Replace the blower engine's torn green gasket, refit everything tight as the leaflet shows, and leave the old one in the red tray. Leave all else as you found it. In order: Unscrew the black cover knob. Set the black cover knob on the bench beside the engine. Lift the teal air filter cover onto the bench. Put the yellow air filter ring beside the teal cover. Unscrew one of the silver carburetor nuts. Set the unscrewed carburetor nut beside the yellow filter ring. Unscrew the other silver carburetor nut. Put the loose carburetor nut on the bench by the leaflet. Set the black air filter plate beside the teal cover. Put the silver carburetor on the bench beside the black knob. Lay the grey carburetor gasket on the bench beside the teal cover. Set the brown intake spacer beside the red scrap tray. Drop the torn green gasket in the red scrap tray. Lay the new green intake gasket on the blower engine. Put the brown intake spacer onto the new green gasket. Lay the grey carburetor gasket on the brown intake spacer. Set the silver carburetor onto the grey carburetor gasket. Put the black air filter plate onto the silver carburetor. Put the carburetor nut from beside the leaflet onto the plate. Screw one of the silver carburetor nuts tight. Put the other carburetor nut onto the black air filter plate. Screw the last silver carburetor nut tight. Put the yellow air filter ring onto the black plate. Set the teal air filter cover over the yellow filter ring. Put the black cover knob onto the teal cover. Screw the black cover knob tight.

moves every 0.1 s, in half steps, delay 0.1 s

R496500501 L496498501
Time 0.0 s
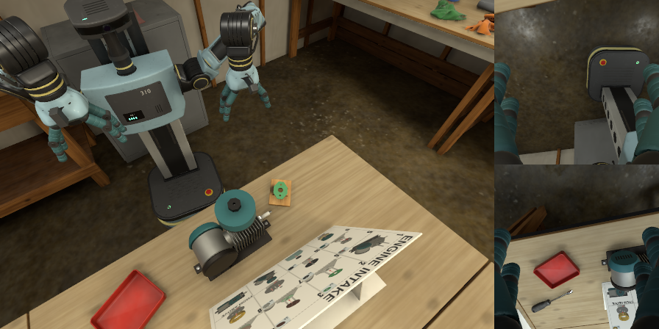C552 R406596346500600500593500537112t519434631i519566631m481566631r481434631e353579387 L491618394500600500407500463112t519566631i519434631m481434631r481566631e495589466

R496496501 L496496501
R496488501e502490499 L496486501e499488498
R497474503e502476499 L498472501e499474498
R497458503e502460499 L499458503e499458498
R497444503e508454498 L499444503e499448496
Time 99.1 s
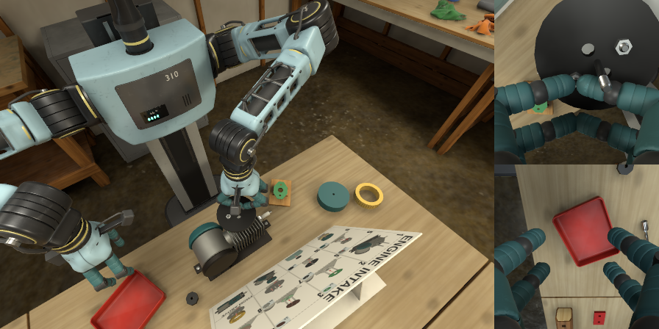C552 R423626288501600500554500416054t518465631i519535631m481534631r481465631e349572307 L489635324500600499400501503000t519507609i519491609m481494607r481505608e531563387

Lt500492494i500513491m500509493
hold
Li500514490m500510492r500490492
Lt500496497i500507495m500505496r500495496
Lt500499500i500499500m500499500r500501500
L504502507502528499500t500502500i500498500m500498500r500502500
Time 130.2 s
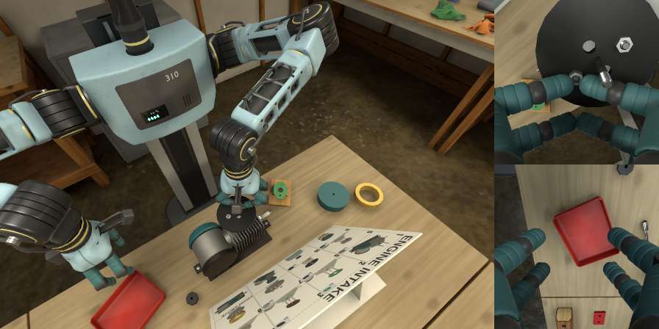C552 R424626288501600500554500416054t518465631i519535631m481534631r481465631e349572307 L490634325500600500401500515005t519510609i519489609m481492608r481508608e532564387

L520498490500650500500i500500501m500498500r500502500e510524497
L519500486500652500500i500501500m500498501r500502501e506526494
L514500483500652500500m500498501r500502501e504526492
L508500481500652500500m500498501r500502501e498524486
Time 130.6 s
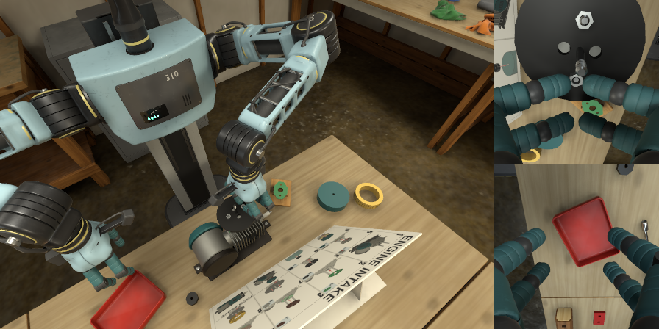C552 R424626288501600500554500416054t518465631i519535631m481534631r481465631e349572307 L493634323500600500445500583007t519512609i519488609m481490608r481510608e534568387

L504498480500652500500e495522483
L500498479500652500500e492520482
L496500482498628501500e493518483
L497500490498582501500
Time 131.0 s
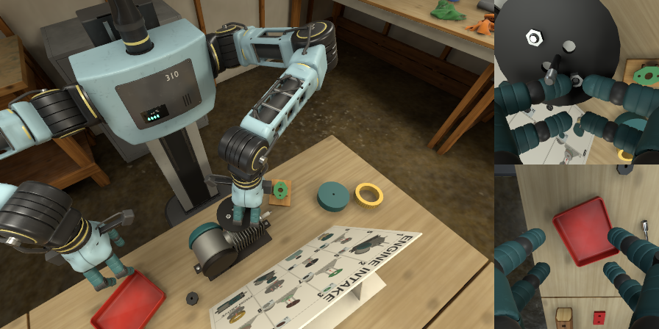C552 R424626288501600500554500416054t518465631i519535631m481534631r481465631e349572307 L494634319500600500526500596007t519512609i519489609m481489609r481511609e533572385

hold
hold
hold
hold
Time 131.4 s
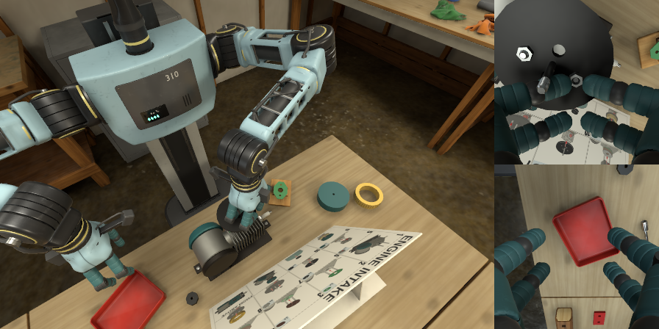C552 R424626288500600500554500416054t518465631i519535631m481534631r481465631e349572307 L494634318500600500550500587007t519512609i519489609m481489609r481511609e533573384

Lt500495500i500505500m500505500r500495500
L501498504500492500500
L502498508500458500500t500495500i500503500m500505500r500495500
L505500515499420498500t500500499i500501499m500501500r500499500
L504502520499392498500t500498498i500504497m500503497r500497497e504484511
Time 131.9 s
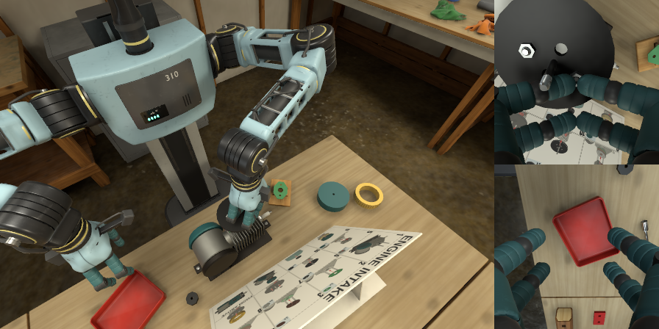C552 R423626288501600500554500416054t518465631i519535631m481534631r481465631e349572307 L494634318500600500540500592000t519508609i519491610m481493609r481507609e533573384

L501502523500378500500t500496497i500506496m500505496r500495496
L499500523500374500500i500507496
L495500523500372500500m500505497r500495497
L492500521500372500500t500495497i500508495m500505496r500495496e498482507
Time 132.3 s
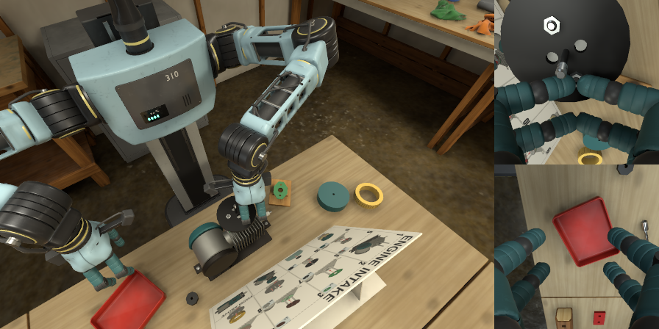C552 R424626288501600500554500416054t518465631i519535631m481534631r481465631e349572307 L494634321500600500474500596000t519508609i519491609m481494608r481506608e534570386

L490500520500374500500m500506496r500494496e495478506
L486500517500374500500i500509494e492476502
L484500516500374500500t500494496m500507495r500493495e489478499
L483500512500372500500i500510493e489480497
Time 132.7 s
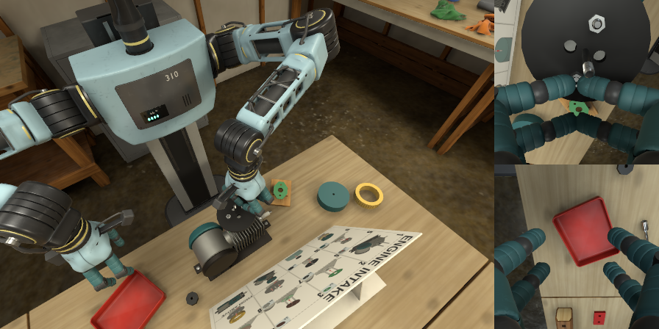C552 R423626288501600500554500416054t518465631i519535631m481534631r481465631e349572307 L492634324501600500417501555000t519508609i519491609m481494608r481506608e533567387

L482500510500378500500t500493495i500511492m500508494r500492494e486480496
L487500506500412500500
Li500512491m500509493r500491493
hold
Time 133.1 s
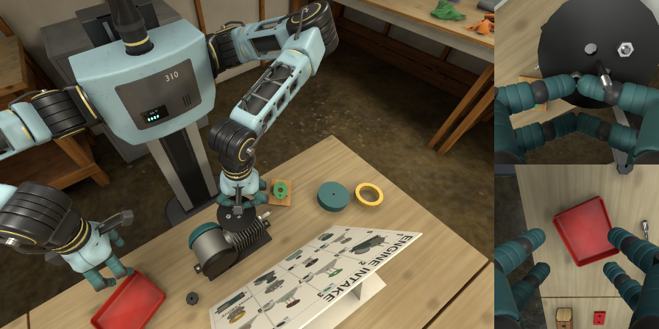C552 R423626288501600500554500416054t518465631i519535631m481534631r481465631e349572307 L489634324501600500400501497000t519508609i519491609m481495608r481505608e531564387

Lt500492494i500513490m500510492r500490492
hold
Lt500491493i500514489m500511491r500489491
Lt500495497i500508495m500506496r500494496
Lt500501500i500500499m500499500r500501500
L506500505500526500500t500502500i500498500m500498500r500502500
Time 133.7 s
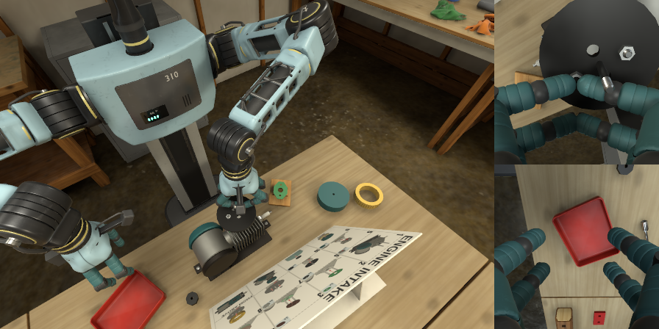C552 R423626288501600500554500416054t518465631i519535631m481534631r481465631e349572307 L489634324501600500400501493000t519508609i519491609m481495608r481505608e531563387

L512500505500572500500t500504500i500496500m500497500r500503500
L518500498501616502500t500503500e513524502
L521500493501642502500i500498500m500497500r500503500e513526500
L520500490501650502500e510526497
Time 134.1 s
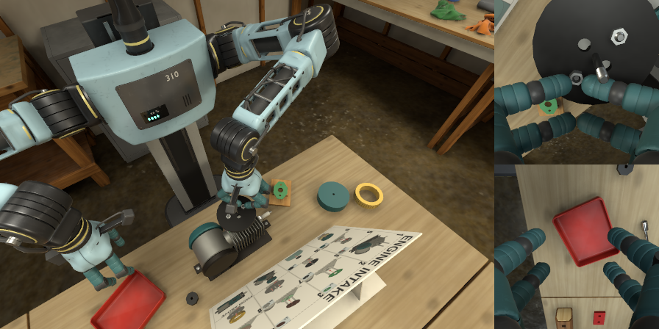C552 R424626288501600500554500416054t518465631i519535631m481534631r481465631e349572307 L491634324500600500406500533007t519511609i519488609m481492608r481508608e532565387

L519500486500652500500m500497501r500502501e506526494
L514500483500652500500r500502501e503526491
L510498480500652500500e498522486
L504498480500652500500e495522483
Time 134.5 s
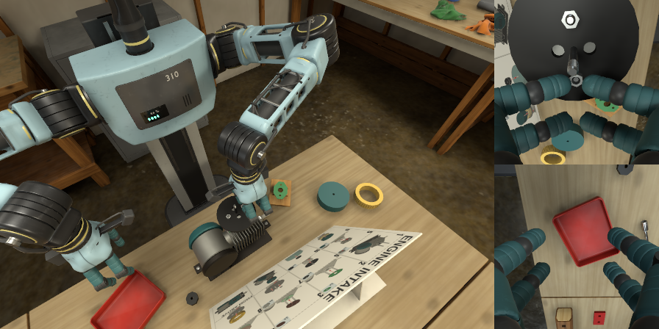C552 R424626288501600500554500416054t518465631i519535631m481534631r481465631e349572307 L494634322500600500463500593007t519512609i519488609m481489609r481511609e534569387

L500500479500652500500e492522482
L497500484498628501500e493518483
L497500490498582501500
hold
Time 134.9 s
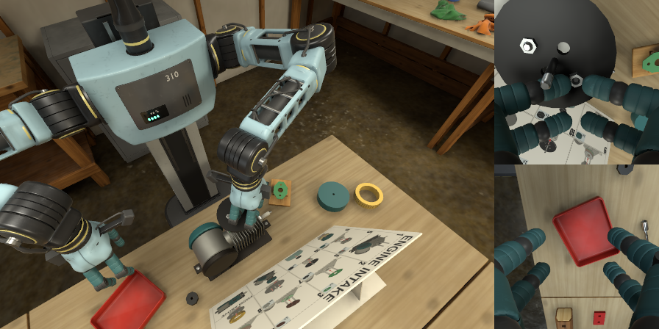C552 R424626288501600500554500416054t518465631i519535631m481534631r481465631e349572307 L494634318500600500541500591007t519512609i519488609m481489609r481511609e533572384

hold
hold
hold
Lt500495500i500505500m500505500r500495500
L499498504500492500500
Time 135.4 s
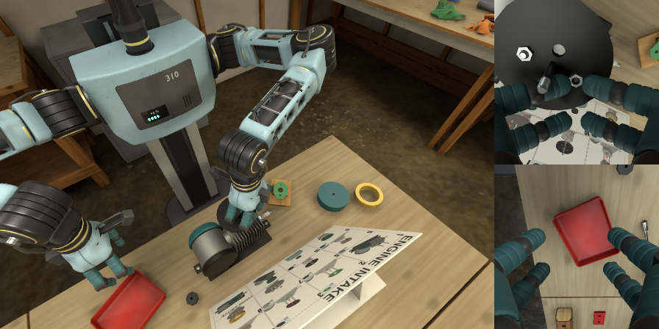C552 R424626288500600500554500416054t518465631i519535631m481534631r481465631e349572307 L494634318500600500550500587007t519511609i519488609m481489609r481511609e533573384

L501498510500454500500i500505500m500505500r500495500
L504500518500412500500t500500501i500501500
L503502522500378500500t500498498i500504497m500503497r500497497e506486513
L502502525500364500500t500497497i500505496m500504496r500496496e504482513
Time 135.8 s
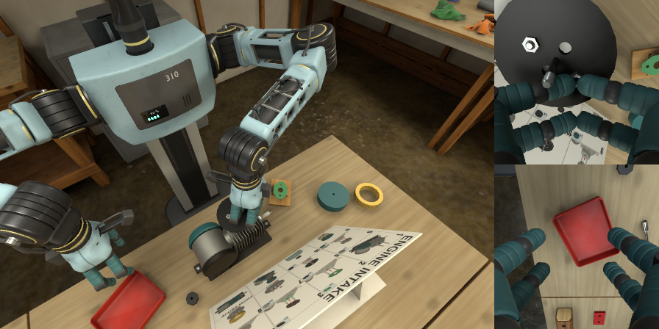C552 R424626288501600500554500416054t518465631i519535631m481534631r481465631e349572307 L494634319500600500523500597001t519508609i519491609m481493609r481507609e533573384

L498502526500360500500t500496497i500507496m500505496r500495496e502478512
L493502525500360500500i500507496m500505497r500495497e501480510
L488502523500360500500t500495497r500494496e497482505
L487502519500364500500i500508495m500506496e494482502
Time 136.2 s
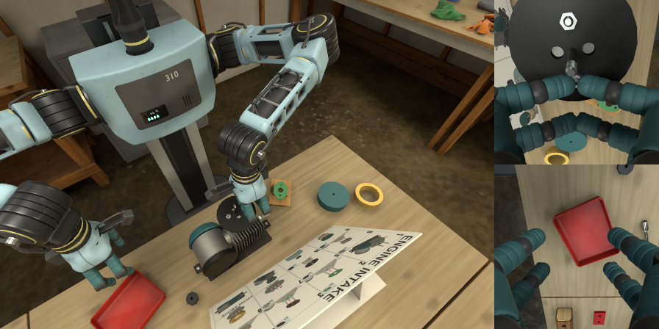C552 R423626288501600500554500416054t518465631i519535631m481534631r481465631e349572307 L493634322500600500447500585000t519508609i519491609m481494608r481506608e534569387

L488500514502388499500t500494496i500509494r500494495e492482501
L489498512502416499500m500507495r500493495
L492496509500438500500
L492496509500446500500t500493496i500511493m500508494r500492494
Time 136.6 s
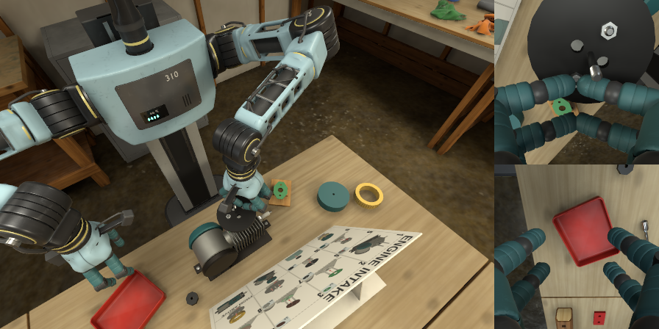C552 R423626288501600500554500416054t518465631i519535631m481534631r481465631e349572307 L491634324500600500408500539000t519508609i519491609m481494608r481506608e533566387

L494494506500450500500
L494494506500454500500t500493495i500512491m500509493r500491493
L495494506500466500500
hold
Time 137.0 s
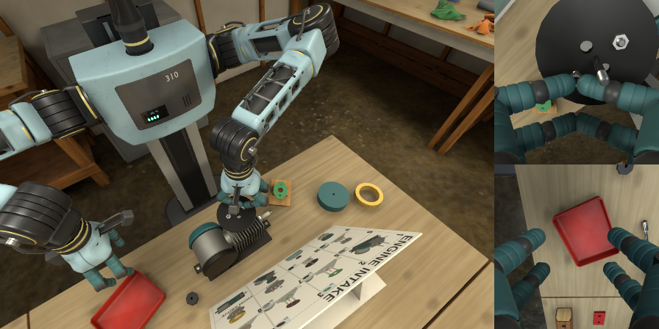C552 R423626288501600500554500416054t518465631i519535631m481534631r481465631e349572307 L490633324500600500401500512000t519508609i519491610m481495608r481505608e532565387

hold
Lt500494495i500510492m500507495r500493495
Lt500496497i500507494m500504497r500496497
Li500506495m500503498r500497498
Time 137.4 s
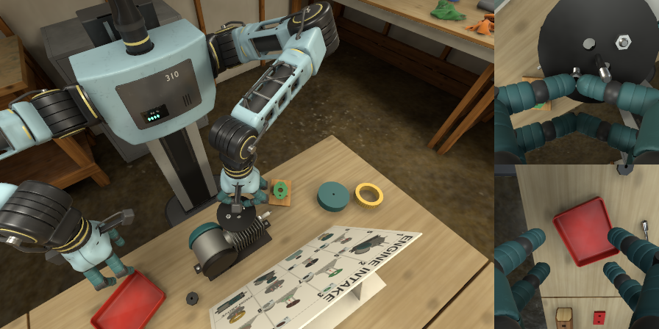C552 R424626288501600500554500416054t518465631i519535631m481534631r481465631e349572307 L490633325500600500400500506000t519508609i519491610m481495608r481505608e532564387

hold
Lt500497498
L501500502
hold
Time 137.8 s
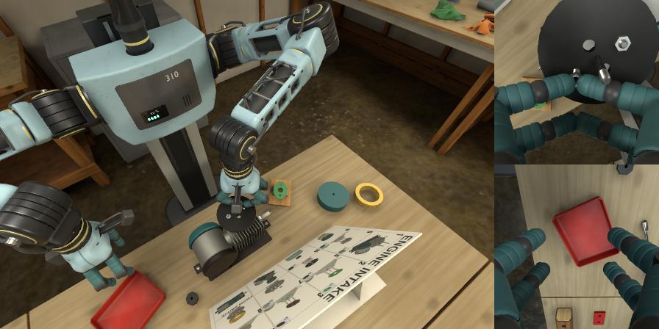C552 R424626288501600500554500416054t518465631i519535631m481534631r481465631e349572307 L490633325500600500400500507000t519508609i519491610m481494608r481506608e532564387

hold
L501492502i500505496m500503498r500497498
L501484502m500502498
L501478502t500498499m500502499r500498499
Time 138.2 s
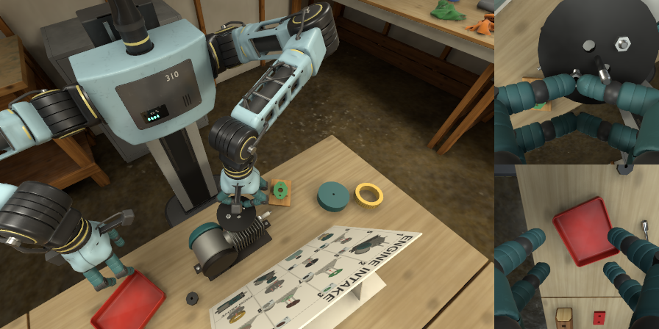C552 R424626288501600500554500416054t518465631i519535631m481534631r481465631e349572307 L490633325500600500400500507000t519508609i519491610m481494608r481506608e532564387

L501478502i500504497
L499484503m500502499
hold
hold
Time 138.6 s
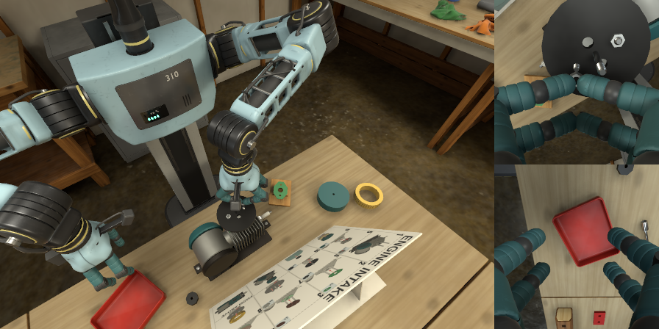C552 R424626288501600500554500416054t518465631i519535631m481534631r481465631e349572307 L490630325500600500400500507000t519508609i519491609m481494609r481506609e532563388

Lr500498499
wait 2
L509490508
L519482515
L543482530e525492540
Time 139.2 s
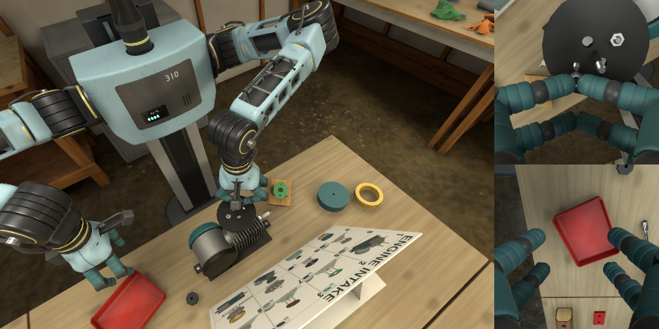C552 R424626288501600500554500416054t518465631i519535631m481534631r481465631e349572307 L490629325500600500400500507000t519508609i519491609m481494609r481506609e532563388

L567492546498498501500e538498559
L590514559500496500500e550510577
L603538566500496500500e554524584
L608552568502496499500t500497498r500498498
